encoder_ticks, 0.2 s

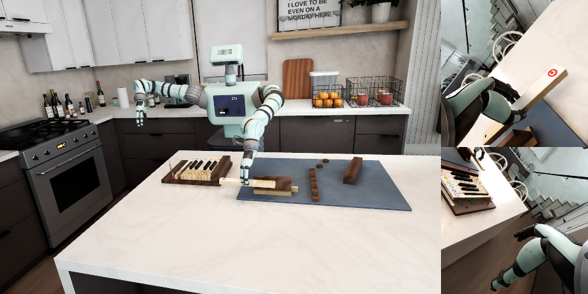R joints 135 119 -118 122 116 -70 33, 408 -392 1121, 0 0 -100, 97 25 0, 81, tips 13 -10 103, 20 89 104, 5 90 105. L joints 98 36 -108 38 119 -48 38, 737 231 983, 0 0 -100, -100 -3 0, 18, tips 12 -24 104, 20 -54 106, 6 -55 105. Torso joints 262. Base. Camera 1664 453 1450, -90 -30 -33, -29 95 -8
3580,3406,709,3438,3366,1253,2420,81,13,-10,103,20,89,104,5,90,105,3161,2462,815,2480,3399,1507,2484,18,12,-24,104,20,-54,106,6,-55,105,262,0,0,2048

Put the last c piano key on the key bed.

3581,3407,709,3439,3366,1253,2420,81,12,-10,103,20,89,104,6,90,105,3192,2490,823,2536,3395,1491,2487,3,14,-37,101,19,-47,104,5,-50,103,262,0,0,2048
